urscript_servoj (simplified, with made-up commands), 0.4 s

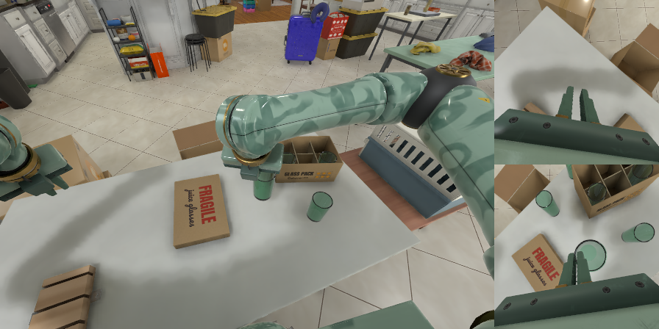R joints 100 27 -92 122 113 -123 -21, 443 -98 996, 36 -15 -92, -39 -92 0, 5. L joints 75 63 -64 116 98 -117 -59, 504 361 982, 33 23 -91, 57 -82 0, 14. Torso joints 308. Base. Head -12 47. Camera 155 -16 1343, 66 -15 -74, -21 -98 0
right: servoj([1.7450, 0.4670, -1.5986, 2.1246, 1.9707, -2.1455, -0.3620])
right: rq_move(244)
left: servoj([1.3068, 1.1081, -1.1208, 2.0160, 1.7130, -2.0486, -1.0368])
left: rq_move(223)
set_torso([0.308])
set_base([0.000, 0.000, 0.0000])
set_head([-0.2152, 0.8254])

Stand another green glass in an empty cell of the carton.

right: servoj([1.7205, 0.6430, -1.5252, 2.0757, 1.9477, -2.1340, -0.5953])
right: rq_move(255)
left: servoj([1.3078, 1.1080, -1.1211, 2.0169, 1.7141, -2.0502, -1.0349])
set_base([0.000, 0.000, -0.0001])
set_head([-0.2136, 0.8256])
